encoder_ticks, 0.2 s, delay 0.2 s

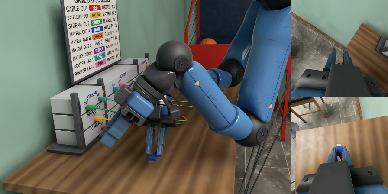R joints -56 35 72 22 -76 -36, 383 376 69, -2 60 -80, 100 4 0, 19. L joints 48 10 130 15 -99 -15, 440 525 175, 62 29 -73, 42 -91 0, 24. Torso joints 604. Base. Camera 165 1048 446, 31 -90 -30, -95 -31 -6
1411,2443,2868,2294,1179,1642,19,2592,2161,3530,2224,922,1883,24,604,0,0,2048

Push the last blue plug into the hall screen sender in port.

1447,2456,2975,2250,1097,1756,0,2591,2161,3532,2224,921,1883,24,604,0,0,2048
